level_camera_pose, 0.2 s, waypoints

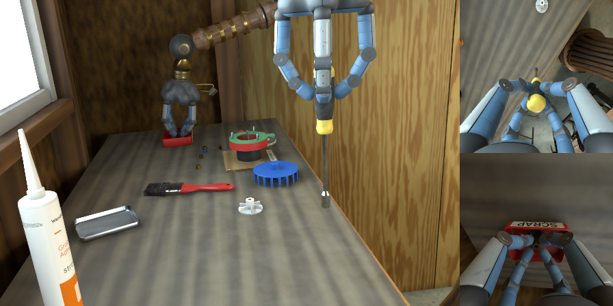R -210 400 1456, -17 98 5, -64 -7 -76, 24, tips 0 -22 178, 22 0 178, 0 21 178, -21 -1 178. L 130 133 653, 0 100 0, 21 0 98, 26, tips 0 23 177, 22 0 178, 0 -23 178, -21 0 178. Base. Camera 1383, -3 32 95, 100 9 0
R447600614483598505436493424024t500500500i500500500m500500500r500500500 L533533413500600500521500598026t500500500i500500500m500500500r500500500 B500500500

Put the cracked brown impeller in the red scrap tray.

R447600614483598505436493424028t500498500i502500501m500502501r498501500 L533533413500600500521500598012t502484491i483498491m501524485r514501493
